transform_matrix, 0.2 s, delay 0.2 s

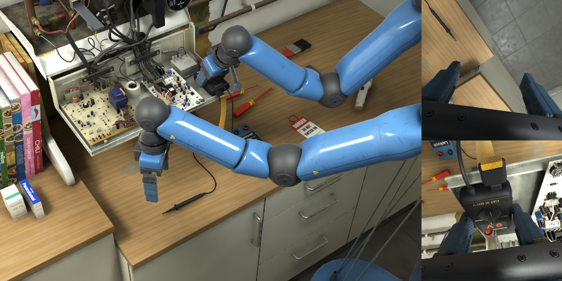R 622 -167 1174, 35 -36 -87, 71 70 0, 62. L 682 216 1152, 0 0 -100, 0 100 0, 94. Camera 377 1169 2312, 13 -69 -72, -98 -19 1
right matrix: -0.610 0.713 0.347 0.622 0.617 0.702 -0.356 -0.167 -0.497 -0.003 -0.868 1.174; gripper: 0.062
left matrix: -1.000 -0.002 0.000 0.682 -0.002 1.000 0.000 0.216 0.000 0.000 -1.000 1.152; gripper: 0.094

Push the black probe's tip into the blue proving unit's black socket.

right matrix: -0.509 0.729 0.456 0.602 0.652 0.673 -0.348 -0.179 -0.561 0.120 -0.819 1.202; gripper: 0.052
left matrix: -0.998 -0.051 0.030 0.678 -0.051 0.999 0.015 0.204 -0.031 0.014 -0.999 1.145; gripper: 0.087
